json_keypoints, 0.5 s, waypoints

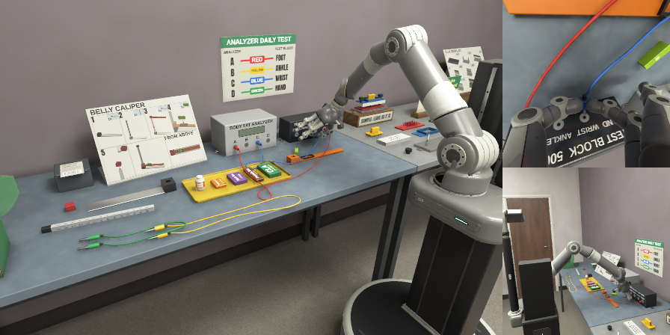R 34 -714 45, 27 -41 -87, 95 -1 30, 5, tips 0 -18 159, 30 99 175, 0 11 160, -30 95 177. Base. Camera 1007 480 604, -42 -80 -43, -88 47 -1
{"arm": {"points": [0.8, -664.7, 149.3, 21.6, -714.0, 41.2, 45.9, -714.1, 48.9], "thumb": [0.0, -17.9, 159.3], "index": [30.3, 99.3, 175.0], "middle": [0.0, 10.8, 160.5], "ring": [-30.3, 94.6, 176.7]}, "base": [0.0, 0.0, 0.000]}

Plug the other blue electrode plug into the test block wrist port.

{"arm": {"points": [0.4, -673.7, 149.7, 23.9, -722.5, 42.2, 42.9, -722.9, 48.4], "thumb": [0.0, -1.1, 147.5], "index": [30.3, 99.0, 175.1], "middle": [0.0, -11.3, 146.3]}, "base": [-0.5, 0.0, -0.001]}
